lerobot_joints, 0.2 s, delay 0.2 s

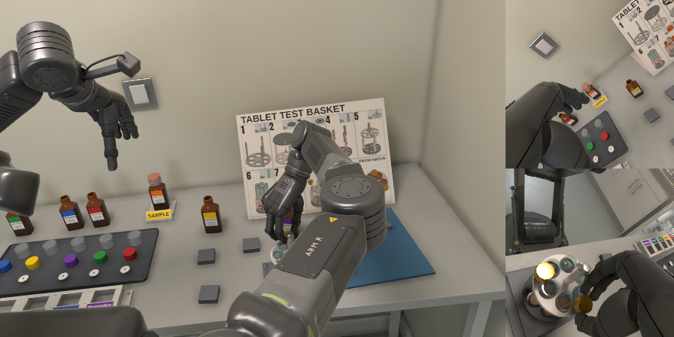R joints 91 36 -96 46 126 -104 -119, 520 -293 109, 0 1 -100, -67 74 0, 22, tips 14 28 124, 24 65 125, 6 64 124, -10 42 57, -22 41 52. L joints 112 11 -63 92 73 -113 74, 438 -11 406, 0 0 -100, -100 0 0, 96, tips 15 12 123, 21 -106 124, 4 -106 125, -13 -107 122, -28 -104 102. Torso joints 304. Base. Camera -198 -300 721, 85 8 -51, 2 -99 -11
{"right_j1.pos": 91.4, "right_j2.pos": 35.6, "right_j3.pos": -95.6, "right_j4.pos": 46.4, "right_j5.pos": 126.0, "right_j6.pos": -104.1, "right_j7.pos": -118.6, "right_grip.pos": 23, "right_thumb_x.pos": 14.4, "right_thumb_y.pos": 27.6, "right_thumb_z.pos": 123.9, "right_index_x.pos": 23.5, "right_index_y.pos": 64.9, "right_index_z.pos": 124.7, "right_middle_x.pos": 5.6, "right_middle_y.pos": 64.2, "right_middle_z.pos": 124.3, "right_ring_x.pos": -9.9, "right_ring_y.pos": 42.1, "right_ring_z.pos": 56.9, "right_little_x.pos": -22.1, "right_little_y.pos": 40.8, "right_little_z.pos": 51.8, "left_j1.pos": 111.9, "left_j2.pos": 11.1, "left_j3.pos": -63.1, "left_j4.pos": 92.4, "left_j5.pos": 72.9, "left_j6.pos": -113.1, "left_j7.pos": 74.1, "left_grip.pos": 100, "left_thumb_x.pos": 15.1, "left_thumb_y.pos": 12.0, "left_thumb_z.pos": 123.1, "left_index_x.pos": 21.1, "left_index_y.pos": -105.6, "left_index_z.pos": 124.2, "left_middle_x.pos": 4.0, "left_middle_y.pos": -106.2, "left_middle_z.pos": 125.3, "left_ring_x.pos": -12.5, "left_ring_y.pos": -106.9, "left_ring_z.pos": 121.5, "left_little_x.pos": -28.1, "left_little_y.pos": -104.4, "left_little_z.pos": 102.2, "t1.pos": 303.7, "forward.pos": 0.0, "left.pos": 0.0, "turn_left.pos": 0.0}

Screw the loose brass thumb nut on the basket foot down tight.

{"right_j1.pos": 91.5, "right_j2.pos": 35.4, "right_j3.pos": -95.8, "right_j4.pos": 46.3, "right_j5.pos": 125.8, "right_j6.pos": -104.2, "right_j7.pos": -118.4, "right_grip.pos": 21, "right_thumb_x.pos": 14.2, "right_thumb_y.pos": 28.7, "right_thumb_z.pos": 123.7, "right_index_x.pos": 23.6, "right_index_y.pos": 64.6, "right_index_z.pos": 124.7, "right_middle_x.pos": 5.6, "right_middle_y.pos": 64.2, "right_middle_z.pos": 124.3, "right_ring_x.pos": -9.9, "right_ring_y.pos": 41.1, "right_ring_z.pos": 59.4, "right_little_x.pos": -21.5, "right_little_y.pos": 40.3, "right_little_z.pos": 53.8, "left_j1.pos": 111.9, "left_j2.pos": 11.1, "left_j3.pos": -63.1, "left_j4.pos": 92.4, "left_j5.pos": 72.9, "left_j6.pos": -113.1, "left_j7.pos": 74.0, "left_grip.pos": 100, "left_thumb_x.pos": 15.1, "left_thumb_y.pos": 12.0, "left_thumb_z.pos": 123.1, "left_index_x.pos": 21.1, "left_index_y.pos": -105.6, "left_index_z.pos": 124.2, "left_middle_x.pos": 4.0, "left_middle_y.pos": -106.2, "left_middle_z.pos": 125.3, "left_ring_x.pos": -12.5, "left_ring_y.pos": -106.9, "left_ring_z.pos": 121.5, "left_little_x.pos": -28.1, "left_little_y.pos": -104.4, "left_little_z.pos": 102.2, "t1.pos": 303.6, "forward.pos": 0.0, "left.pos": 0.2, "turn_left.pos": 0.0}
